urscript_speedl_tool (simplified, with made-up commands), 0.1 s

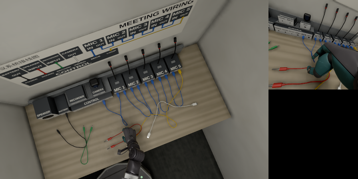R -75 1294 -57, -34 94 -2, -3 1 100, 13, tips 15 25 122, 15 70 123, 6 36 87, -8 31 79, -18 32 71. Base. Camera 1404, 0 98 18, 100 0 0

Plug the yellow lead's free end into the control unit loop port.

speedl(in_tool([-0.036, -0.121, 0.028, 0.27, -0.05, -0.67]), a=5)
rq_move(218)
set_thumb([0.000, 0.000, 0.000])
set_index([0.000, 0.000, 0.000])
set_middle([0.000, 0.000, 0.000])
set_ring([0.000, 0.000, 0.000])
set_little([0.000, 0.000, 0.000])
set_base([0.000, 0.000, 0.00])
